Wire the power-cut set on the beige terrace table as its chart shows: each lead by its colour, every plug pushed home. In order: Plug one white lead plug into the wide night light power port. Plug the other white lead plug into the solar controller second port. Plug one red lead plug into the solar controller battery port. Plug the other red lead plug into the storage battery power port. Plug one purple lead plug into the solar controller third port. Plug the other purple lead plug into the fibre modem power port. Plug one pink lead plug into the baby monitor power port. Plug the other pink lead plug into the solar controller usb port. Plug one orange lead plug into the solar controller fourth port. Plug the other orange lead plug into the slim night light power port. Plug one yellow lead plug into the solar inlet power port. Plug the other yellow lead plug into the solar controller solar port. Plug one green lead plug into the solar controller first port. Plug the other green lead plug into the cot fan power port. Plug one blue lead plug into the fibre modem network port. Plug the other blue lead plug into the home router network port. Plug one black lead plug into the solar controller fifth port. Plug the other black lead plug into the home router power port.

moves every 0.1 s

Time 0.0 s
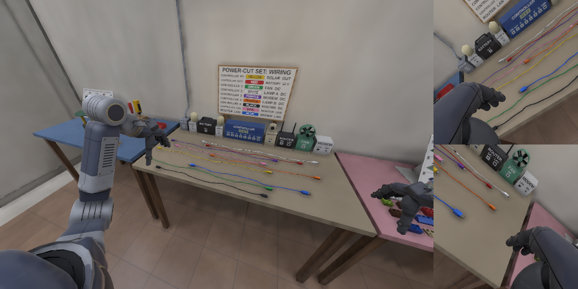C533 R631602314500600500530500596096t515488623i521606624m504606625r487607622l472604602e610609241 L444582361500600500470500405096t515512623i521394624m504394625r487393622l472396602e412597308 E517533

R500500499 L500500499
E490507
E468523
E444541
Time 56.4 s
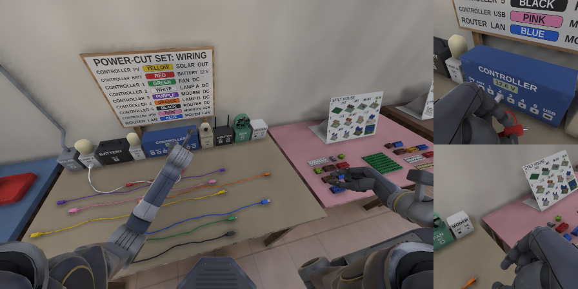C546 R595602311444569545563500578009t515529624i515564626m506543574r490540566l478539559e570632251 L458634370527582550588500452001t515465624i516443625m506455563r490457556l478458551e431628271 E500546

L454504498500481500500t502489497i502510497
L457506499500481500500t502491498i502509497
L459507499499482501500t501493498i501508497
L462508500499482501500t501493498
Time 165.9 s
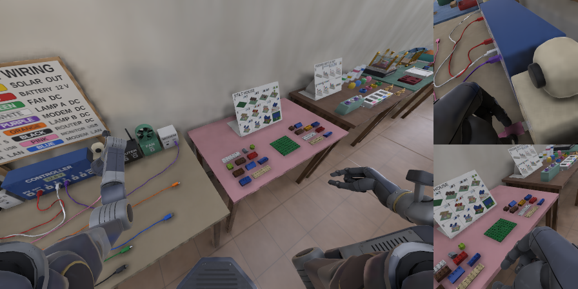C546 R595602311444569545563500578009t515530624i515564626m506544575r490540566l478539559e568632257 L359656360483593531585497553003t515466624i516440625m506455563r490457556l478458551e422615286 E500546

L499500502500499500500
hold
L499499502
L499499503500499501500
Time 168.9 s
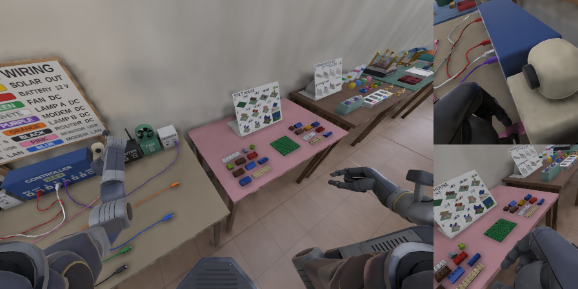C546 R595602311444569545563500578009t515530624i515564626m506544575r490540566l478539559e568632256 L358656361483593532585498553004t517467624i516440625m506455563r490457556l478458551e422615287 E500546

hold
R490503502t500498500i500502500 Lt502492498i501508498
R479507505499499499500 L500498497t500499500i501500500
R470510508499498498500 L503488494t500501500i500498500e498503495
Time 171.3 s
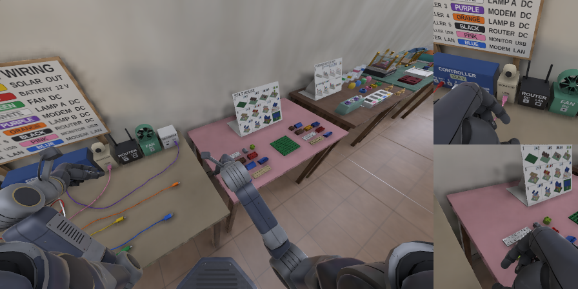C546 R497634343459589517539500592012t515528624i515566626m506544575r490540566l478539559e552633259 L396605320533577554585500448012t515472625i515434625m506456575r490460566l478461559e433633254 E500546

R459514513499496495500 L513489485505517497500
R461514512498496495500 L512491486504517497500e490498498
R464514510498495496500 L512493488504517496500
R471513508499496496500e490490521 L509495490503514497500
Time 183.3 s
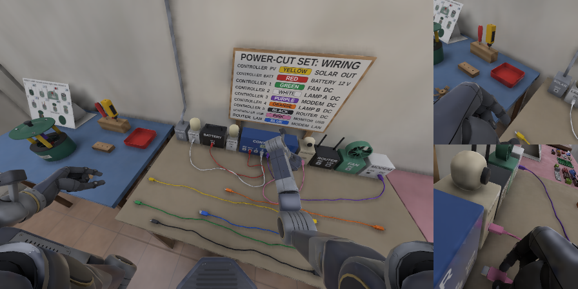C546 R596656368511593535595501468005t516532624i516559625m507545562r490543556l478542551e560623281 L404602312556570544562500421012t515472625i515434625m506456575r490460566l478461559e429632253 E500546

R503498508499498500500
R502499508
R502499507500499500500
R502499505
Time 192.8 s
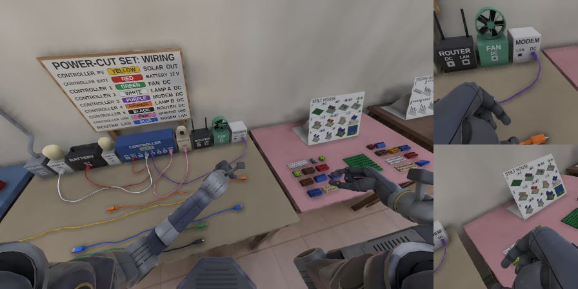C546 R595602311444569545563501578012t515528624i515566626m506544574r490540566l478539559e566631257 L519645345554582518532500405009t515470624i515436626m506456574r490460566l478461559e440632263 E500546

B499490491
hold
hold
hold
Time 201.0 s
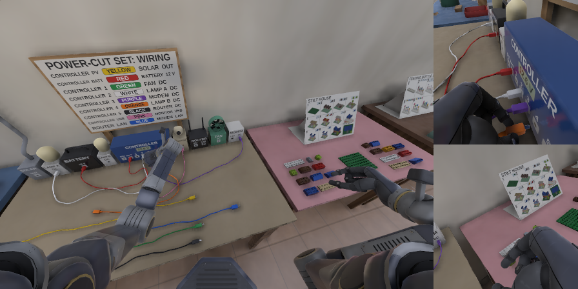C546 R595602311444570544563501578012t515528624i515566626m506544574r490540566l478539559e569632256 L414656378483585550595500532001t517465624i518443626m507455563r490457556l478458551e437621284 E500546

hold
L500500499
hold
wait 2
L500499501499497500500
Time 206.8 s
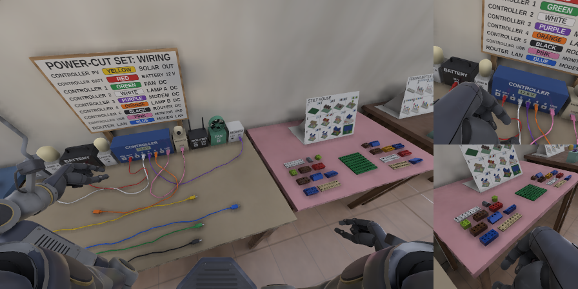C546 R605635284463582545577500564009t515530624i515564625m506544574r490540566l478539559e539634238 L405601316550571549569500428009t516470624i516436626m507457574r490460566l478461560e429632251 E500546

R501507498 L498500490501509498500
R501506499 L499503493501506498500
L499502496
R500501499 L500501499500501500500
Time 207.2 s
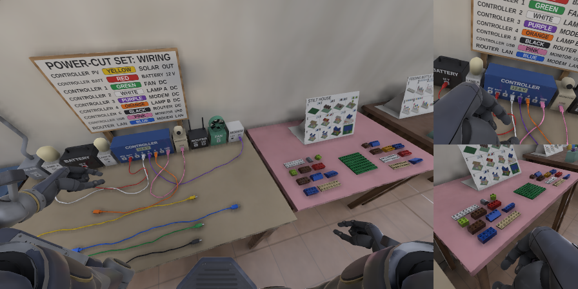C546 R605638284464582545577499564009t515530624i515564625m506544574r490540566l478539559e538633237 L404601312557569545562500422009t516470624i516436626m507457574r490460566l478461560e428632251 E500546

L500500500
hold
R500500500
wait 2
R500500500 L501501500
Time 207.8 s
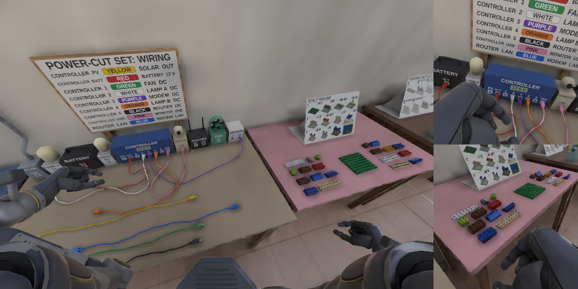C546 R605638284464582545577499564009t515530624i515564625m506544574r490540566l478539559e538633237 L404601312557569544562500421009t516470624i516436626m507457574r490460566l478461560e428632251 E500546

hold
hold
hold
B500502501
B500506504
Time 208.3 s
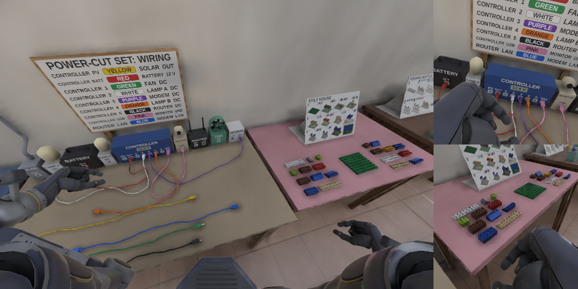C546 R605638284464582545577500564009t515530624i515564625m506544574r490540566l478539559e538633237 L404602313557570544562500421009t516470624i516436626m507457574r490460566l478461560e428632251 E500546

B500512508
B500518512
B500525515
B499531519
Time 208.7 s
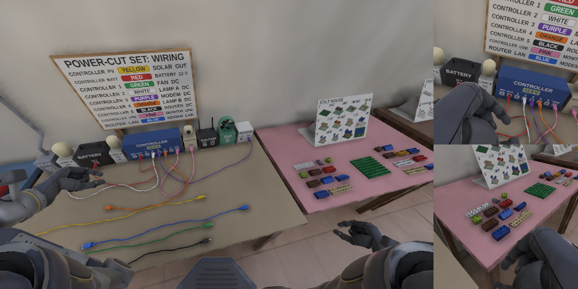C546 R605638284464582545577500564009t515530624i515564625m506544574r490540566l478539559e539633237 L404602313556570544562500421009t516470624i516436626m507457574r490460566l478461560e430632252 E500546

R499500500 B499537523
B499542527
B499547531
B498552534
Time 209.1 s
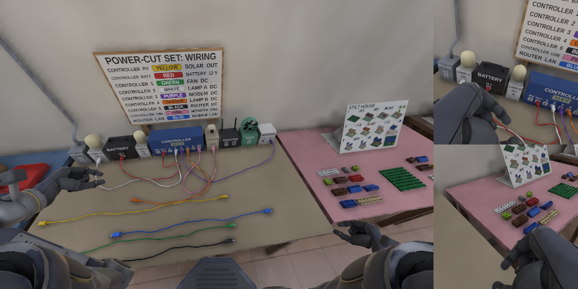C546 R605638284464582545577500564009t515530624i515564625m506544574r490540566l478539559e540633237 L404602312557570544562500421009t516470624i516436626m507457574r490460566l478461560e431632252 E500546

B498556536
B498560538
L499500499 B498563540
B498566542
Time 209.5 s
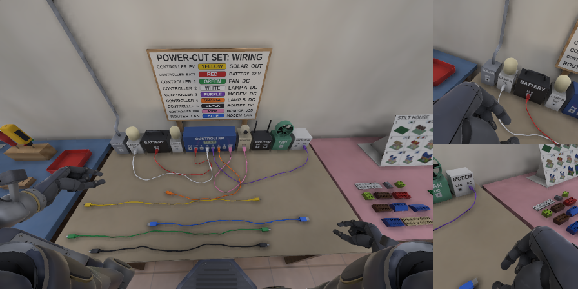C546 R605638284464582545577500564009t515530624i515564625m506544574r490540566l478539559e541633237 L404602312557570544562500421009t516470624i516436626m507457574r490460566l478461560e432632252 E500546

B497568543
B497570545
B497571546
B497571546
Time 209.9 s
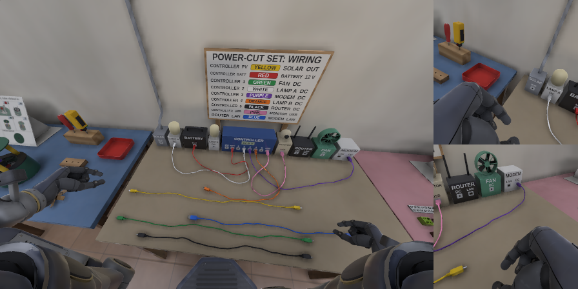C546 R605638284464582545577500564009t515530624i515564625m506544574r490540566l478539559e542633237 L404602312557569544562500421009t516470624i516436626m507457574r490460566l478461560e433632252 E500546

B497571545
B497570545
B497569544
B497567543
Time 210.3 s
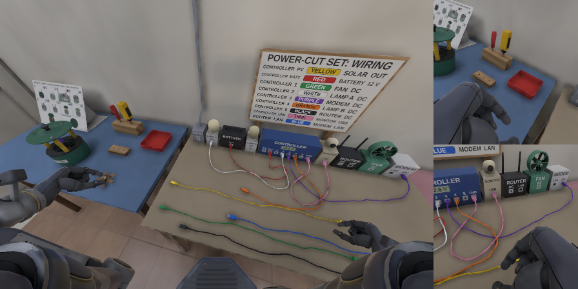C546 R605638284464582545577500564009t515530624i515564625m506544574r490540566l478539559e542633237 L404602312557569544562500421009t516470624i516436626m507457574r490460566l478461560e432632252 E500546

B498565542
B498562540
B498559537
B498555535
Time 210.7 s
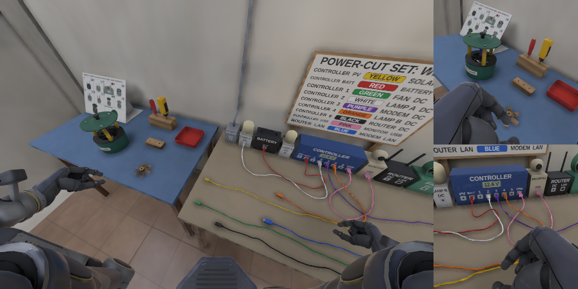C546 R605638284464582545577499564009t515530624i515564625m506544574r490540566l478539559e541633237 L404602312557569544562500421009t516470624i516436626m507457574r490460566l478461560e432632252 E500546

B499550532
B499545529
B499541526
B499535523
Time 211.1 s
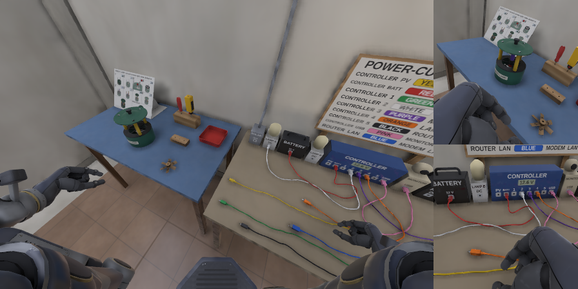C546 R605638284464582545577499564009t515530624i515564625m506544574r490540566l478539559e540633237 L404602312557569544562500421009t516470624i516436626m507457574r490460566l478461560e431632252 E500546

B499529519
B500523514
B500517510
B500510507
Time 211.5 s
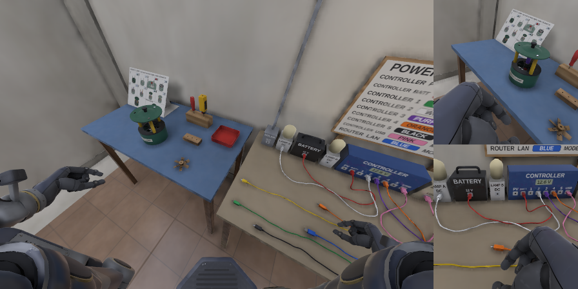C546 R605638284464582545577499564009t515530624i515564625m506544574r490540566l478539559e539633237 L404602312557569544562500421009t516470624i516436626m507457574r490460566l478461560e429632251 E500546

hold
hold
hold
hold
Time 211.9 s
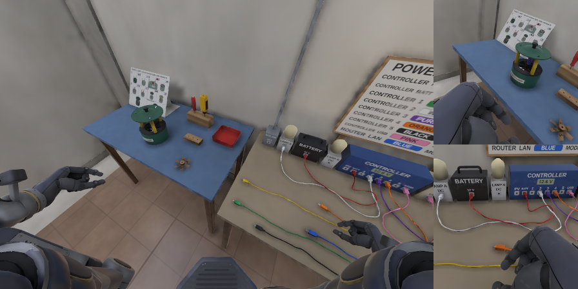C546 R605638284464582545577500564009t515530624i515564625m506544574r490540566l478539559e537633237 L404602312557570544562500421009t516470624i516436626m507457574r490460566l478461560e428632251 E500546

hold
R508503506
R518506513500499500500
R527507520500498500500
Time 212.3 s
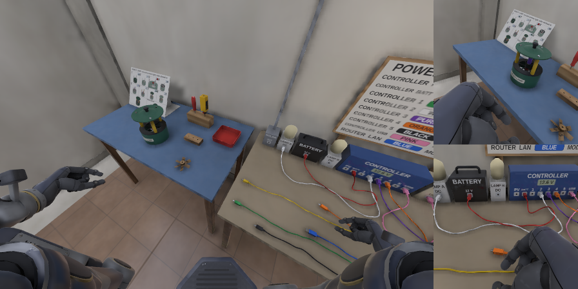C546 R610640288463582544576500564009t515530624i515564625m506544574r490540566l478539559e541634239 L404602313557569544562500421009t516470624i516436626m507457574r490460566l478461560e428632251 E500546

R533508524500497500500
R534509525500497500500
R532510523500498500500
R525512518500498500500
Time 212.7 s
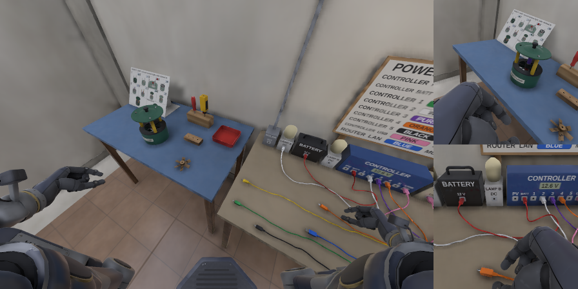C546 R624644298460581543574500568009t515530624i515564625m506544574r490540566l478539559e556635247 L404602312557569544562500421009t516470624i516436626m507457574r490460566l478461560e428632251 E500546

R518515513
R510515507500499499500
R505514503
R502508501
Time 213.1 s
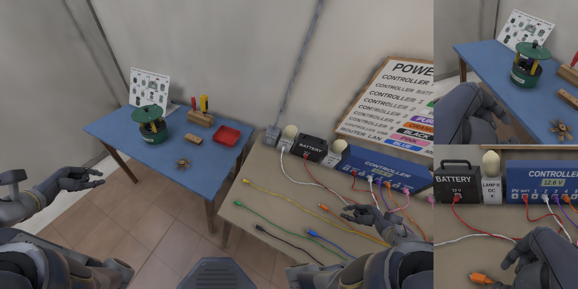C546 R628650301460582542572500569009t515530624i515564625m506544574r490540566l478539559e560634249 L404602312557569544562500421009t516470624i516436626m507457574r490460566l478461560e428632251 E500546

R500503499
hold
hold
hold
hold
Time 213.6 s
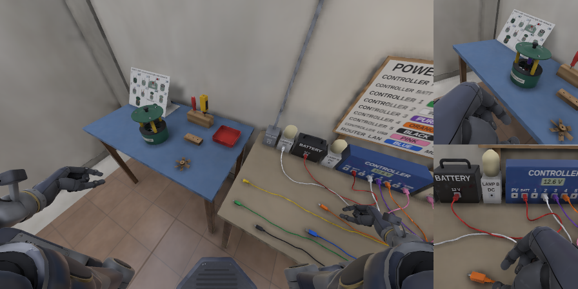C546 R628650301461582542572500569009t515530624i515564625m506544574r490540566l478539559e559634249 L404602312557569544562500421009t516470624i516436626m507457574r490460566l478461560e428632251 E500546

R496506507
R491512514499499500500
R488517517499498500500
R488518518
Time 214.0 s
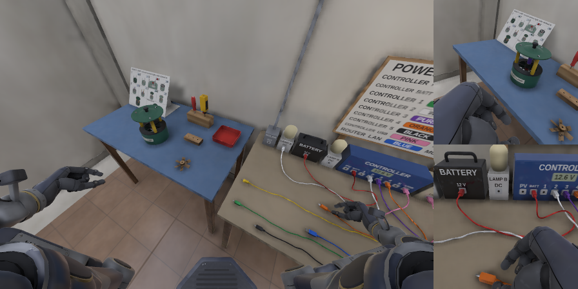C546 R625656307460582540571501570009t515530624i515564625m506544574r490540566l478539559e557634247 L404602312557569544562500421009t516470624i516436626m507457574r490460566l478461560e428632251 E500546

R491518513
R495516507
R498513504
R499510501
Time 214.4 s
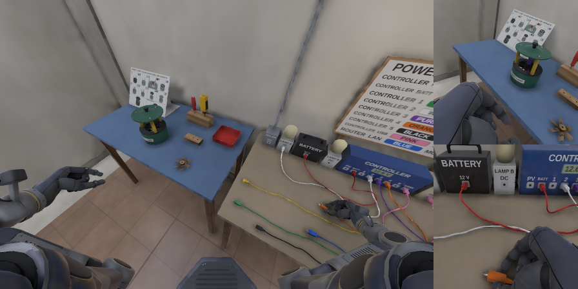C546 R622662311460582540571500570009t515530624i515564625m506544574r490540566l478539559e555635246 L404602312557569544562500421009t516470624i516436626m507457574r490460566l478461560e428632251 E500546

R499506500
R500502499
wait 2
Rt499499500
hold
Rt499504500i500497500
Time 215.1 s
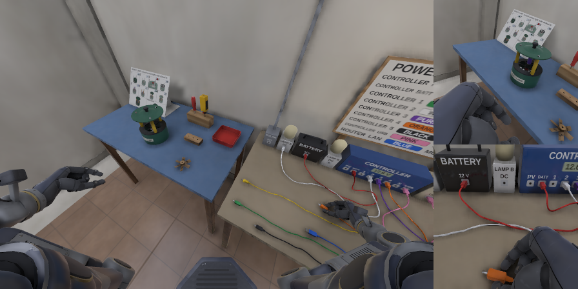C546 R622663311460582540571500570008t516530624i515564625m506544574r490540566l478539559e554635246 L404602312557569544562500421009t516470624i516436626m507457574r490460566l478461560e428632251 E500546

Rt499505500i500496500
hold
Rt499505500i500496501
Rt499505500i500496501
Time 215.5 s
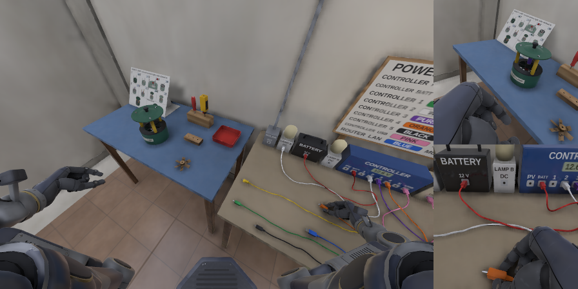C546 R623663311460582540571500570003t516534625i515560626m506544575r490540566l478539559e554635246 L404602312557569544562500421009t516470624i516436626m507457574r490460566l478461560e428632251 E500546

Rt499502499i500499499
Rt500509497i501492497m500500499r500500498l501500499
Rt501516494i503485494m500500497r500500497l501500497
Rt500515495i502487495
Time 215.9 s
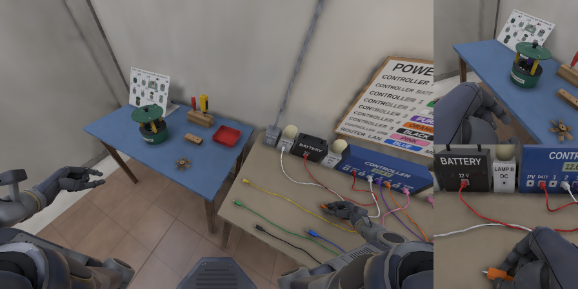C546 R622663311460582540571500570001t516535624i516558625m506544573r490540564l479539558e554635246 L404602312557569544562500421009t516470624i516436626m507457574r490460566l478461560e428632251 E500546

R500499500t500508497i501492497m500500497r500500497
R502490500i501493497m500500497r500500497l501500498
R504480501m500500497l501501498
R508474505500506500500i501493498m500500497r500500497l500501498
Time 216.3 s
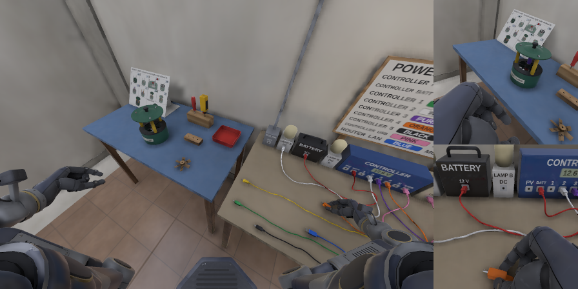C546 R624658311460582541572500569001t516535624i516559625m506544569r490540561l479540555e555635247 L404602312557569544562500421009t516470624i516436626m507457574r490460566l478461560e428632251 E500546

R510471512500513500500m500500497r500500497l500500498
R510474518500517500500t501507498m500500497l500500498
R510479521500518500500m500500497r500501498l500501498
R510484522500518500500m500500497
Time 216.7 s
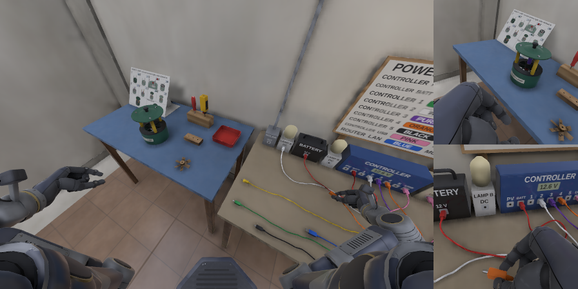C546 R629647319472582549587501549001t516535624i516559625m506544566r490540558l479540553e556634248 L404602312557569544562500421009t516470624i516436626m507457574r490460566l478461560e428632251 E500546

R510487523500519499500
R510491523500519499500m500501498r499501499l500501499
R509493523500519500500t500508498
R508495523500519500500t500507498
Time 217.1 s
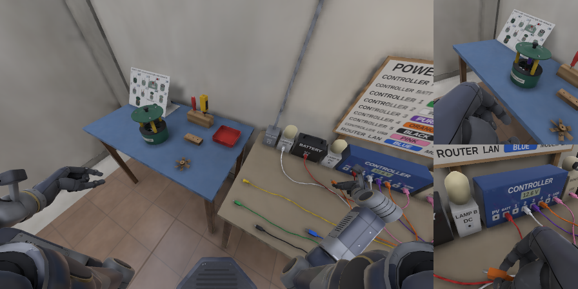C546 R634644330487583555597501523002t516535624i516559625m506545564r490541557l478542552e558634251 L404602312557569544562500421009t516470624i516436626m507457574r490460566l478461560e428632251 E500546

R508496523500519500500t500508498r500501499
R508499522500519500500t501507498
R508500522500519500500r500501499
R508501521500519500500
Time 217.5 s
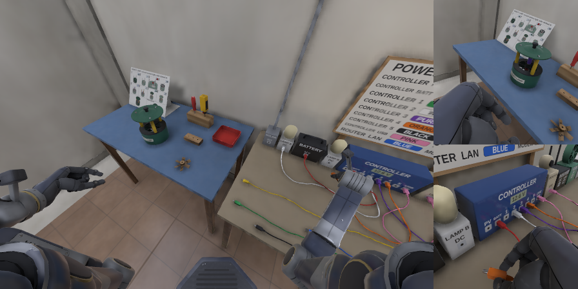C546 R638643340503583556600501495002t516535624i516559625m506545564r490542557l478542551e560633258 L404602312557569544562500421009t516470624i516436626m507457574r490460566l478461560e428632251 E500546

R508503521500520500500
R508505521499520499500
R508506521499519499500i501492497
R508508520500519500500i501493498
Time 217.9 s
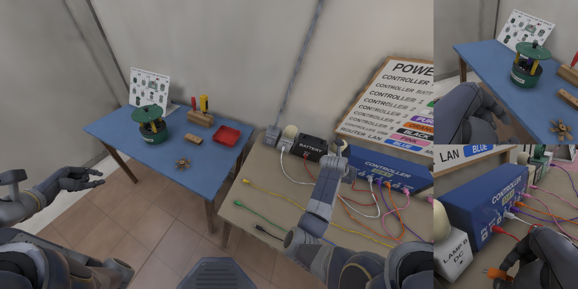C546 R642646349519583552594500466002t516535624i516559625m506545564r490542556l478542551e563629268 L404602312557569544562500421009t516470624i516436626m507457574r490460566l478461560e428632251 E500546

R508510519500518500500
R507511516500516500500
R506511514500513500500i501492497
R506512512500507500500i501493497
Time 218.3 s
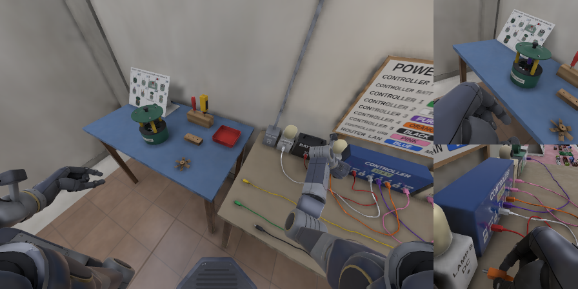C546 R645651356530583547585500447002t516535624i516559625m506545564r490542556l478542551e566623280 L404602312557569544562500421009t516470624i516436626m507457574r490460566l478461560e428632251 E500546

R506514510i501493498
R505513506
R503509504
R502505502
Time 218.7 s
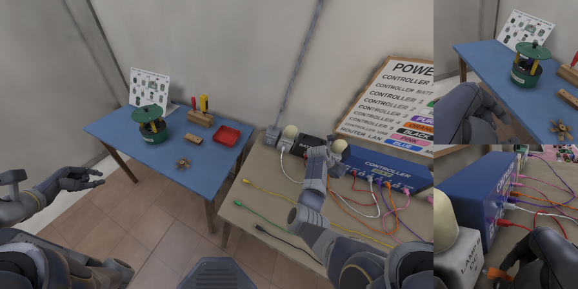C546 R647656359530583547584500446002t516535624i516559625m506545563r490542556l478542551e568620283 L404602312557569544562500421009t516470624i516436626m507457574r490460566l478461560e428632251 E500546

hold
hold
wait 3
R500499498
hold
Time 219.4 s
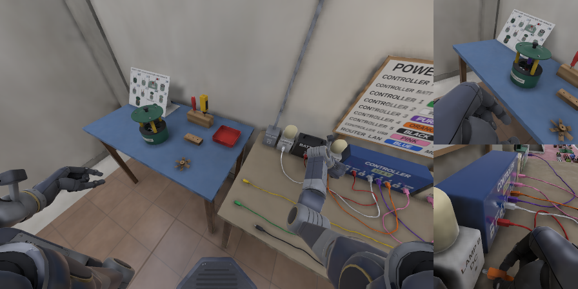C546 R648656359530583547584500446002t516535624i516559625m506545563r490542556l478542551e568620283 L404602312557570544562500421009t516470624i516436626m507457574r490460566l478461560e428632251 E500546

R500499499
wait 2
R502499502500502500500
R503499505499503500500
R503499506
